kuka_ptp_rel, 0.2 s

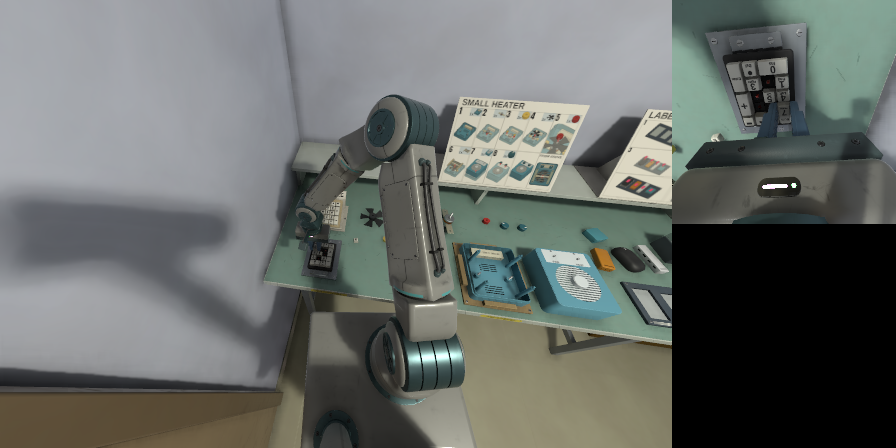R joints -5 45 33 118 -50 31 -97, 431 232 47, 0 -1 -100, 13 99 0, 17. Torso joints 563. Base. Camera -2 151 766, 60 1 -80, 1 -100 0

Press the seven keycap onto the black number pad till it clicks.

PTP_REL {A1 -0.38, A2 0.49, A3 -0.52, A4 -0.13, A5 -0.48, A6 -0.43, A7 0.38}
GRIP(12.2)
